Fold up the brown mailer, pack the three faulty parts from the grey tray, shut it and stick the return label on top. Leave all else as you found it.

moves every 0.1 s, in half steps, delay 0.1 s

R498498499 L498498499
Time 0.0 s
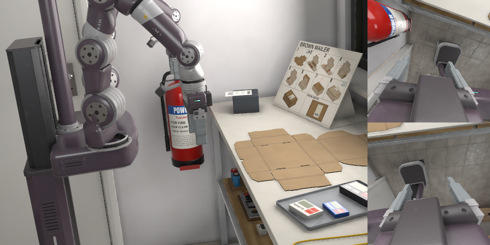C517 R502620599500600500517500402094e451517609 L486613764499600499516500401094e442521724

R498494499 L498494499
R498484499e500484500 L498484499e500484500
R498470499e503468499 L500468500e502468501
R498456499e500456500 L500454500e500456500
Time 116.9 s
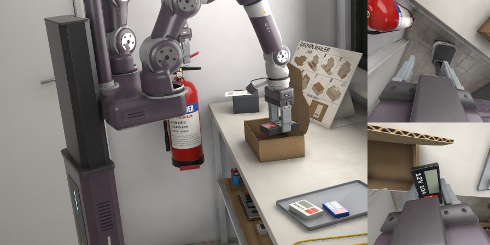C517 R566637653500600499531499405057e536517638 L494599765500600500542500409070e460493727

R494502626503538499500
R495508627
R503530611
R511550586
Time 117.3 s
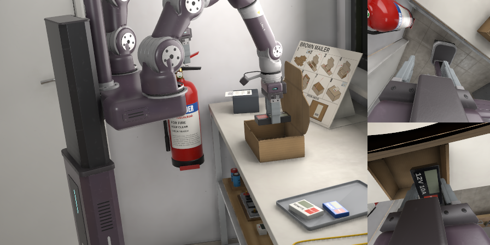C517 R565638678500600499509499400057e533522654 L494599765500600500542500409070e460493727

R508540546
R504514515
hold
hold
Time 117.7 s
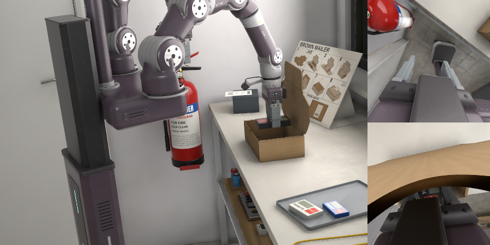C517 R566645687500600500509500400057e535531661 L494599765500600500542500409070e460493727

hold
hold
hold
R501498498
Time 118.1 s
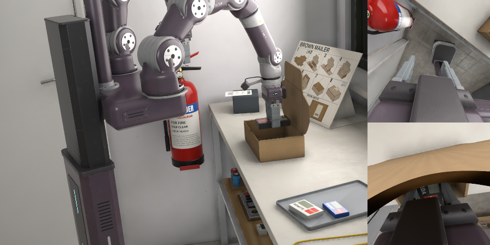C517 R566645687500600500509500400057e535531661 L494599765500600500542500409070e460493727

hold
R499498497
hold
hold
R498526495
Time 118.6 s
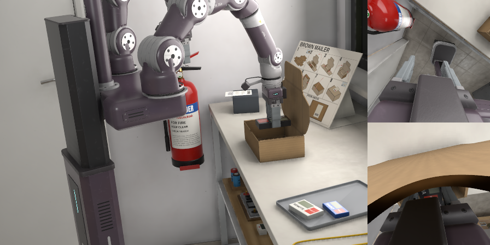C517 R566645687500600500509500400057e535531661 L494599765500600500542500409070e460493727

R499556493
R500572496
R499570497
R498556499
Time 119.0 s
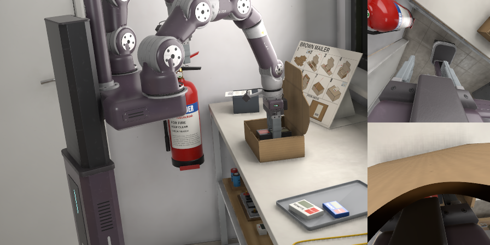C517 R566657686500600499509499400057e538539663 L494599765500600500542500409070e460493727

R498538499
R498522499
R499514497
R501506498
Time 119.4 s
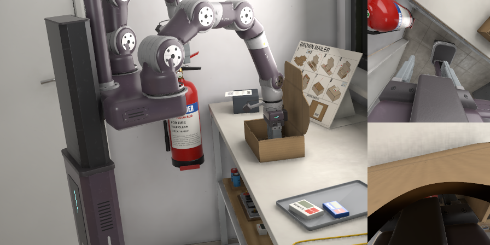C517 R566665686500600500509500400057e539547664 L494599765500600500542500409070e460493727

R499504497500500500510
R498500499500500500507
R498500499
hold
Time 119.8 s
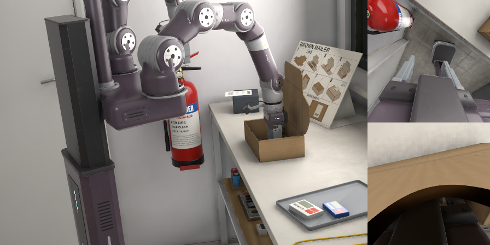C517 R566666686500600500509500400064e540548664 L494599765500600500542500409070e460493727

R499494497
R499468497
R497438496
R495406497
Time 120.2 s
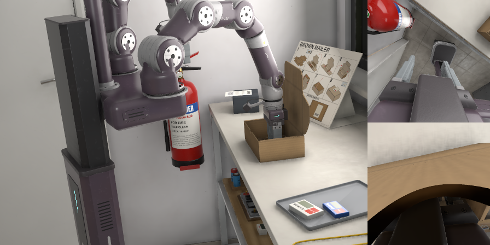C517 R567662686500600500509500400064e539546664 L494599765500600500542500409070e460493727

R492390489
R493398456
R495422420
R498452392499498502500
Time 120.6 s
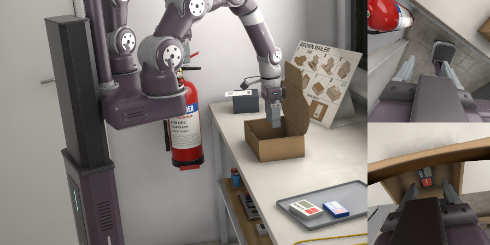C517 R565642681501600500509500400064e535528659 L494599765500600500542500409070e460493727

R500474377499496502505
R501490371499494502500
R503496372500490500510
R502498369497488501500
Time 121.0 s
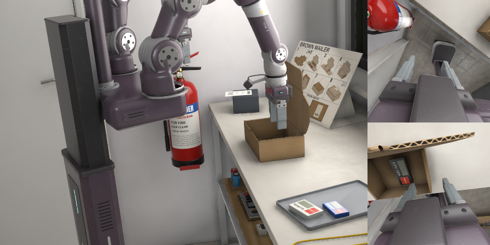C517 R566637656500600501513501401076e535518644 L494599765500600500542500409070e460493727

R500498369497486501507
R499500370498486499500
R498500372498488499506
R498500372497488501500
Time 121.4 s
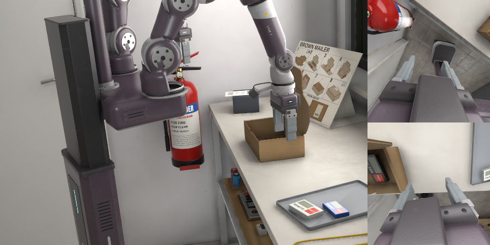C517 R567637630500600501523501403089e537516627 L494599765500600500542500409070e460493727

R499498370497486501505
R499498370496486498500
R498498369496486498500
R497500371497488501500
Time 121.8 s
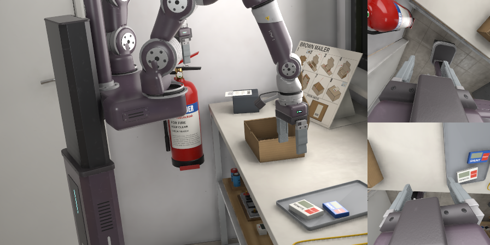C517 R567637604500600501532501405094e537516610 L494599765500600500542500409070e460493727

R497502371497488501500
R497508371498488499500
R496518377498488499500
R496552404
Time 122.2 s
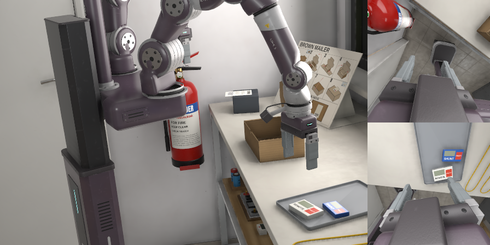C517 R567638578500600501541501409094e535519594 L494599765500600500542500409070e460493727

R497578438
R498560472
R498522490
hold
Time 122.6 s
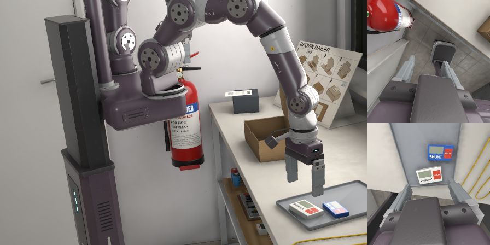C517 R567650566500600501542501409094e538531584 L494599764500600500542500409070e460493727

hold
hold
hold
hold
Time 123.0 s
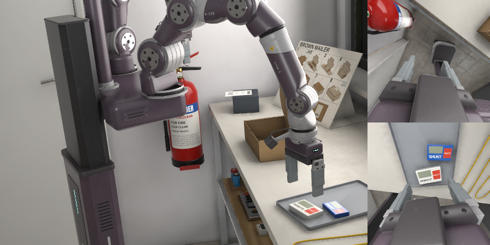C517 R567650566500600500542500409094e538531583 L494599765500600500542500409070e460493727

R496498503
hold
hold
hold
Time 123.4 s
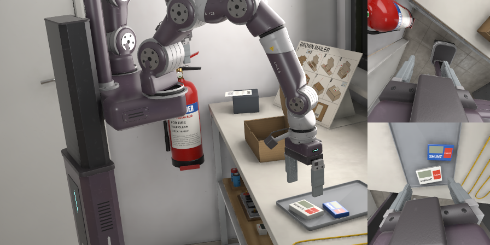C517 R567650567500600500542500409094e538531584 L494599764500600500542500409070e460493727

R498532499500498500500
R499566497
R498576499
R500562500
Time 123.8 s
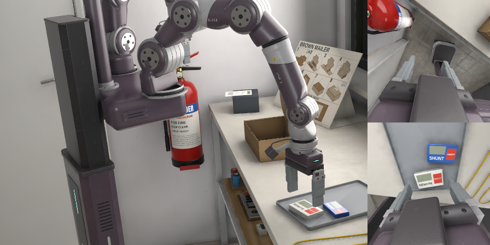C517 R567658566499600501543501410094e540537582 L494599765500600500542500409070e460493727

R499540502
R497518501498500499480
R497504501
hold
